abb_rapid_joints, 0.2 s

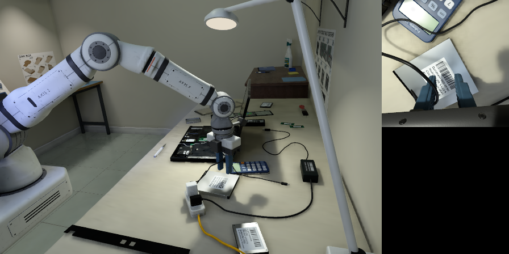R joints 67 54 72 0 54 -35, 317 -614 65, 0 0 -100, -54 -84 0, 28. Torso joints 454. Base. Camera -424 -766 505, 88 31 -35, 30 -95 -9
MoveAbsJ [67.3,54.1,72.4,0.1,53.5,-34.8], vmax, fine, tool0;
g_MoveTo 27.7;
Set_torso [454.2];
Set_base [0.0,0.0,0.0];

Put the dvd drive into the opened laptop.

MoveAbsJ [67.6,55.3,71.0,0.1,53.7,-42.1], vmax, fine, tool0;
